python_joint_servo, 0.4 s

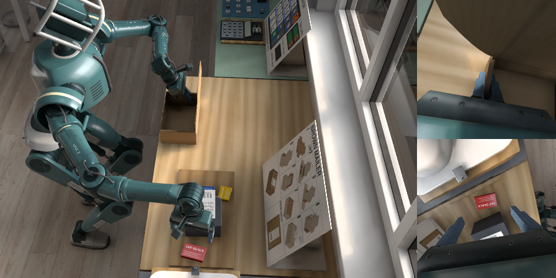R joints 89 59 -73 49 -101 102 -89, 510 -564 134, 0 0 -100, -98 21 0, 103. L joints 68 40 -79 126 41 -92 79, 456 121 48, 56 0 -83, -1 -100 -1, 9. Torso joints 265. Base. Camera 570 -1286 1417, -2 66 -75, 100 5 2
right.servo_j([1.553, 1.036, -1.267, 0.860, -1.771, 1.778, -1.557])
right.gripper.move(0.103)
left.servo_j([1.181, 0.701, -1.371, 2.191, 0.707, -1.602, 1.384])
left.gripper.move(0.009)
torso.move(0.265)
base.move(0.000, 0.000, 0.000)

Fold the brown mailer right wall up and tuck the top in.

right.servo_j([1.493, 1.050, -1.267, 0.882, -1.754, 1.723, -1.546])
left.servo_j([1.188, 0.710, -1.356, 2.120, 0.723, -1.550, 1.322])
left.gripper.move(0.004)
